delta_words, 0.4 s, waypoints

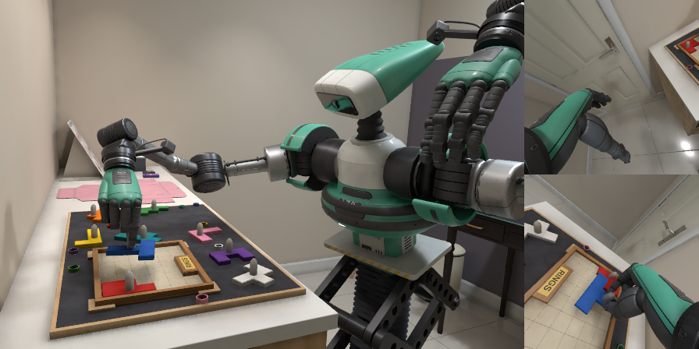R -245 254 728, 1 100 1, 38 0 -92, 4, tips 15 33 124, 16 58 125, 7 45 63, -10 42 56, -22 42 51. L 245 40 490, 0 100 0, 77 0 63, 96, tips 15 12 123, 21 -106 124, 4 -106 125, -13 -107 122, -28 -104 102. Base. Camera 348, 1 16 99, 100 -4 0

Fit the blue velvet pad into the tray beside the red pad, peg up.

R right 2 down 28 near 29 ccw 10 tipleft 1 close 4t501512496i502489496m500500500r500500500l501499501 L right 0 B500500500
